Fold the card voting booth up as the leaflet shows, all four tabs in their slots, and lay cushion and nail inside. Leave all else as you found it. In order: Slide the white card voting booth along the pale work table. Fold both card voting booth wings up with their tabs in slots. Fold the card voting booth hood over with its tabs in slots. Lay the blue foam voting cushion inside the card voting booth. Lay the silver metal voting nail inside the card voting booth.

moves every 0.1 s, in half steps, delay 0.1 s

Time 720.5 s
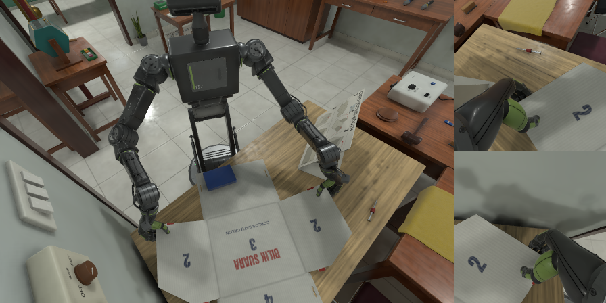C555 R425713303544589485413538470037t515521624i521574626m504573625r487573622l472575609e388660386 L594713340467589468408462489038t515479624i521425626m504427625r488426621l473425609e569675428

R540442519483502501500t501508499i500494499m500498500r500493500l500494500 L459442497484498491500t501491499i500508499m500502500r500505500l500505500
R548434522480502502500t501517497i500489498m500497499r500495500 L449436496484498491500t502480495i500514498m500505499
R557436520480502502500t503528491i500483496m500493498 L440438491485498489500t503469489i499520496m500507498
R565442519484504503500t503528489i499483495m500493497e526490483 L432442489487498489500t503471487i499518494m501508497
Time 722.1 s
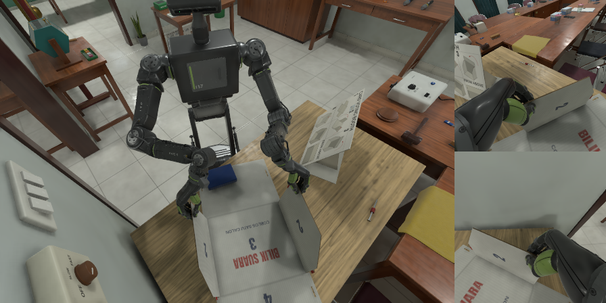C555 R462687312523587457405512472000t517547619i521560625m504559623r487558622l472560609e411656378 L557687332497587451402489485000t517453619i521441625m505441624r487442622l472442609e553676418

Lr501505498
Rr500495498 Lt503472483m501510496r500504499
hold
Ll500502499
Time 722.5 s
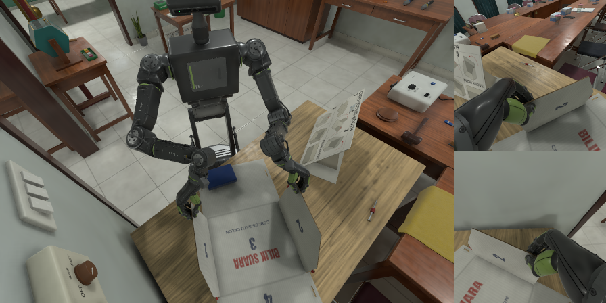C555 R462687312523587457405512472000t517547619i521559625m504558623r487557622l472558609e411656378 L558687333498587451402489485000t518453620i521441625m505442624r487442622l472444609e553676418

hold
hold
hold
hold
hold
Lt502472482m500511495r501505498
hold
Rt503528483r501496499
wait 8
Rm501489495 Li499524489m501512494r500504499l501501500
hold
hold
hold
hold
hold
hold
hold
R489502482 L487502481
R477502459 L475502460t502471481l500501500
